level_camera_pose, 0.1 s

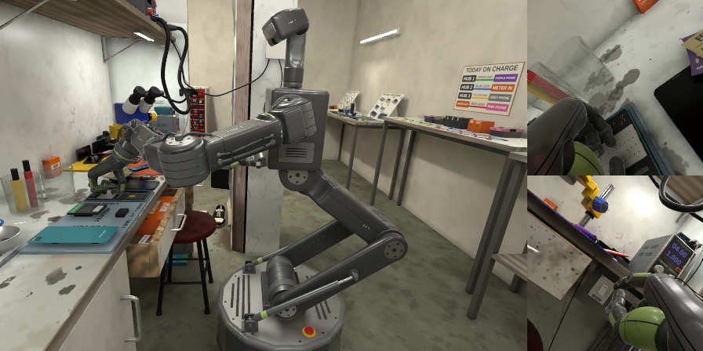R -194 434 1417, -70 70 -9, -70 -71 -9, 0, tips 33 78 95, 29 110 121, 6 40 64, -10 38 59, -22 38 54. L -444 342 804, -1 100 0, 100 1 8, 3, tips 17 -33 105, 18 -60 106, 6 -43 74, -10 -40 66, -21 -39 60. Base. Camera 1071, 2 30 95, 100 -5 0
R452609604430570491430429491000t500500500i500500500m500500500r500500500l500500500 L389585451499600500600501508003t500500500i500500500m500500500r500500500l500500500 B500500500

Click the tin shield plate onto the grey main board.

R452608604t500499500m500500501 L389588451499600500600501509006t500502501i499497501
